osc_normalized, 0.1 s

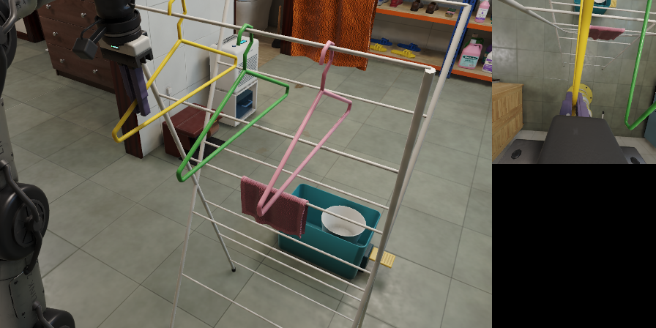R 371 132 1149, 13 0 -99, -1 -100 0, 7. Camera -97 -366 1498, 70 41 -58, 52 -86 3

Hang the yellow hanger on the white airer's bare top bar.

[-0.016, 0.000, -0.033, -0.002, 0.022, 0.000, 1.00]
